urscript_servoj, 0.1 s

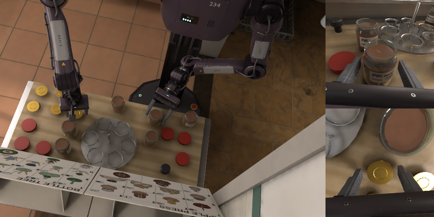R joints 85 67 -123 92 -52 -3 95, 414 -408 917, 0 0 -100, 34 -94 0, 68. L joints 9 17 -95 88 65 -20 -158, 361 -76 927, 88 -33 -34, -35 -94 0, 72. Torso joints 902. Base. Camera 953 -112 2227, -44 4 -90, -17 98 13
servoj([1.4787, 1.1615, -2.1490, 1.5975, -0.9078, -0.0566, 1.6545]) # right
rq_move(97) # right
servoj([0.1583, 0.2896, -1.6529, 1.5352, 1.1395, -0.3547, -2.7557]) # left
rq_move(88) # left
set_torso([0.902])
set_base([0.000, 0.000, 0.0000])

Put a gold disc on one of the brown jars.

servoj([1.4782, 1.1614, -2.1485, 1.5994, -0.9079, -0.0582, 1.6563]) # right
rq_move(171) # right
servoj([0.1578, 0.2915, -1.6536, 1.5379, 1.1408, -0.3544, -2.7565]) # left
rq_move(153) # left
set_base([0.000, 0.000, 0.0001])
